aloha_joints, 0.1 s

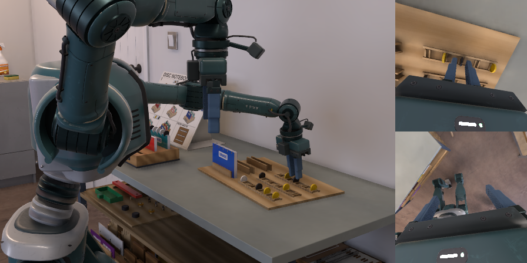R joints -13 133 49 124 -40 87 -123, 290 -200 338, 0 0 -100, 0 -100 0, 110. L joints 77 42 -84 62 -105 77 46, 607 352 42, 15 8 -98, 41 -91 -1, 20. Torso joints 357. Base. Camera 203 -1163 546, 6 97 -23, 100 -6 0
[1.352, 0.731, -1.460, 1.091, -1.831, 1.349, 0.804, 0.19, -0.226, 2.329, 0.848, 2.161, -0.691, 1.514, -2.155, 1.00, 0.357, 0.000, 0.000, 0.000]

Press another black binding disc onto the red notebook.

[1.337, 0.725, -1.463, 1.081, -1.836, 1.331, 0.802, 0.19, -0.225, 2.329, 0.848, 2.161, -0.690, 1.514, -2.155, 1.00, 0.357, 0.000, 0.000, 0.000]
